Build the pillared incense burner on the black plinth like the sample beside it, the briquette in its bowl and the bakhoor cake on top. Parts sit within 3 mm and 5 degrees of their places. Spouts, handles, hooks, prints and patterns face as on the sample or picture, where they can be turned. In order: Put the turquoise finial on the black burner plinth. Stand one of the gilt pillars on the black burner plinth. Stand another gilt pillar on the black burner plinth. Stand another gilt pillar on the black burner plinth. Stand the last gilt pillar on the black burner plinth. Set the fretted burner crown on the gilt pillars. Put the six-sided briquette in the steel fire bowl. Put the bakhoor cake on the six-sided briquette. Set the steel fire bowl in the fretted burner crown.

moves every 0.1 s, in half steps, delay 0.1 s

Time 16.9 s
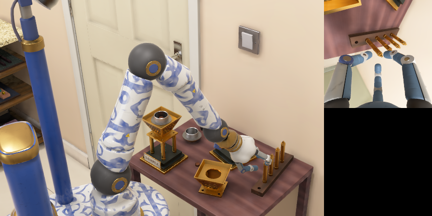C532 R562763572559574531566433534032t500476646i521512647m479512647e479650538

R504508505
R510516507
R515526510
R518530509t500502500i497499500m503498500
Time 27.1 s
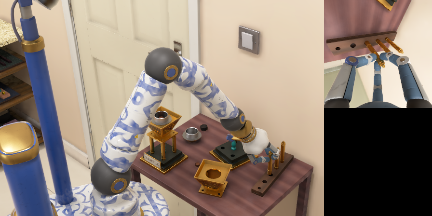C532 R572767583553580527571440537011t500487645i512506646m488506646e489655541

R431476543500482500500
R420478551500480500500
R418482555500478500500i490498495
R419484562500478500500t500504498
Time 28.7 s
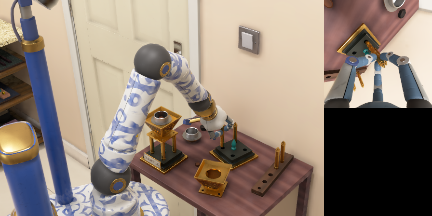C532 R536762618533581549544441567011t500488645i512507646m488507646e482652541

R504508502
R502510501
R500512500i488498495
R498514499
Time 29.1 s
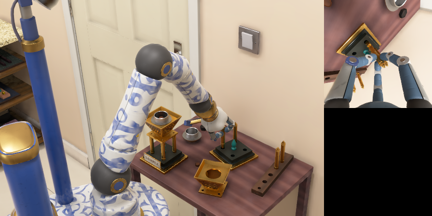C532 R536764619533581549544441567011t500488645i512507646m488507646e483653543

R498514499
R500512500t500502499
Ri488497494
R500502500
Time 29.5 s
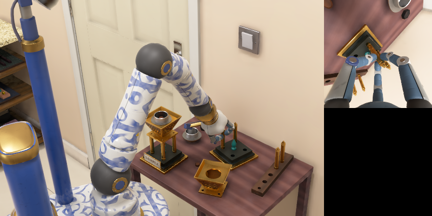C532 R536767618533581549544441567011t500488645i512507646m488507646e483654546

hold
Rm512497494
Ri491498496m509498496
Rt500501500i497499499m503499499
R500498500t500499500i501500500m499500500
Rt500498500i501501500m499501500
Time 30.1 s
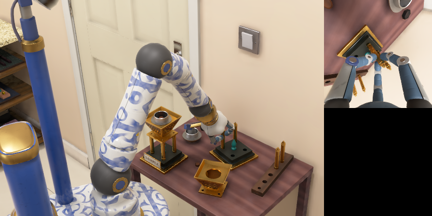C532 R536768618533581549544441567011t500488645i513507646m487507646e483654546

R500496500t500498500i501501500m499501500
Rt500497500i502502500m499501500
Rt500494501i505503500m495503500
Rt500492501i506503500m494504500
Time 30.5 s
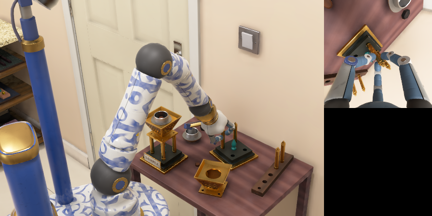C532 R536767618533581549544441567016t500485645i515508646m486508647e483654545

hold
Rt500496500i503502500
Rt500498500
hold
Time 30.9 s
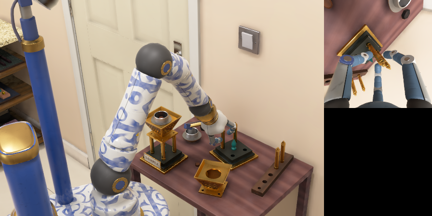C532 R536767618533581549544441567031t500477646i521512646m480512647e483654545

hold
R497490496
R498478490
R500460482501502498500
R506450476
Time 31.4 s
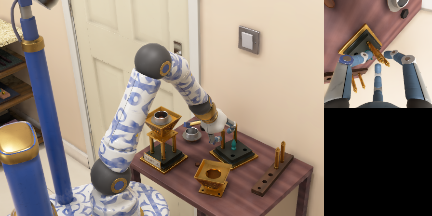C532 R536764617533580549544441567031t500477646i521512646m480512647e483653543

R521456472
R542470470500502500500
R563486465502502501500
R576496460503504499500
